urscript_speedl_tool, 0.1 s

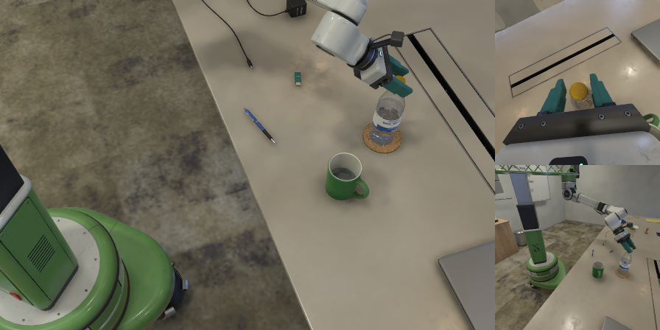R 339 1016 866, 76 65 0, 1 0 -100, 47. Camera 1233, -1 84 54, 100 1 0

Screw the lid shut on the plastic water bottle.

speedl(in_tool([-0.009, -0.032, 0.067, 1.49, -0.10, -1.26]), a=5)
rq_move(129)
